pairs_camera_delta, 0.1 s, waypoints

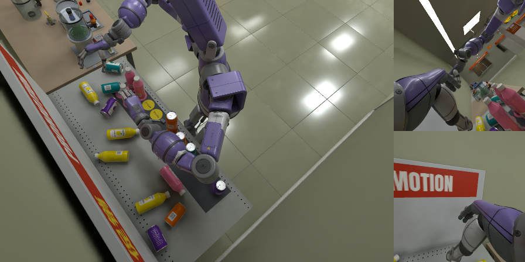R -484 -294 1104, -27 86 43, -91 -8 -41, 77, tips 15 1 125, 21 93 125, 4 93 126, -12 93 122. L -318 -141 1110, -58 -24 78, 23 87 44, 78, tips 15 0 124, 21 -94 126, 4 -93 125, -12 -94 121. Base. Camera 1214, 7 -42 -90

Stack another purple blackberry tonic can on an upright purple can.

R: position x=+0 y=+0 z=+0 thumb thumb_x=+0 thumb_y=+0 thumb_z=+0 index index_x=+0 index_y=+0 index_z=+0 middle middle_x=+0 middle_y=+0 middle_z=+0 ring ring_x=+0 ring_y=+0 ring_z=+0 | L: position x=-46 y=-11 z=+23 rotation rx=+2.3 ry=+4.0 rz=-12.1 grip=-1 thumb thumb_x=-1 thumb_y=+0 thumb_z=+0 index index_x=+0 index_y=+0 index_z=+0 middle middle_x=+0 middle_y=+0 middle_z=+0 ring ring_x=+0 ring_y=-1 ring_z=+0 | base forward=+0 left=+0 turn_left=+0.0
